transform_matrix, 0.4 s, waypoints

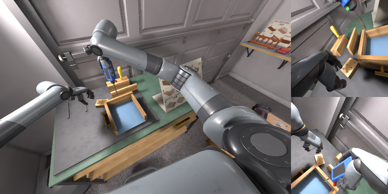R 632 21 306, -19 -4 -98, 91 36 -19, 34, tips 1 22 121, 25 67 124, 6 78 124, -15 69 121. L 645 197 127, -2 -7 -100, -81 59 -2, 36, tips 17 -20 124, 26 -73 124, 6 -74 125, -15 -73 121. Base. Camera 125 -25 634, 62 -22 -75, -33 -94 0
right matrix: -0.360 0.913 -0.191 0.632 0.932 0.360 -0.037 0.021 0.034 -0.191 -0.981 0.306; gripper: 0.034; thumb: 0.001 0.022 0.121; index: 0.025 0.067 0.124; middle: 0.006 0.078 0.124; ring: -0.015 0.069 0.121
left matrix: -0.586 -0.810 -0.024 0.645 -0.807 0.586 -0.069 0.197 0.070 -0.021 -0.997 0.127; gripper: 0.036; thumb: 0.017 -0.020 0.124; index: 0.026 -0.073 0.124; middle: 0.006 -0.074 0.125; ring: -0.015 -0.073 0.121
base: 0.000 0.000 0.000

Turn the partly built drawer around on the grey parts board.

right matrix: -0.477 0.879 0.016 0.680 0.878 0.477 -0.024 0.153 -0.028 0.003 -1.000 0.253; gripper: 0.019; thumb: 0.016 0.067 0.103; index: 0.023 0.044 0.115; middle: 0.006 0.063 0.120; ring: -0.014 0.062 0.119
left matrix: -0.759 -0.651 0.005 0.639 -0.651 0.759 -0.004 0.250 -0.002 -0.006 -1.000 0.104; middle: 0.006 -0.073 0.125
base: 0.000 0.000 -0.001
